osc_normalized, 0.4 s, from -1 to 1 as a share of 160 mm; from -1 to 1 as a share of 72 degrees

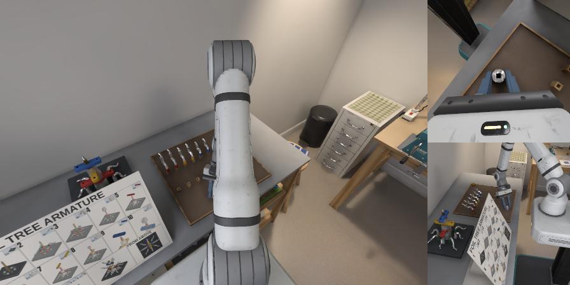R 336 -142 28, -33 38 -86, 75 66 0, 30. Base. Camera -10 104 781, 57 -39 -72, -57 -82 0

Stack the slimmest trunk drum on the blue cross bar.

[0.000, 0.001, 0.004, 0.000, 0.000, 0.000, 0.55, 0.000, 0.000, 0.000]
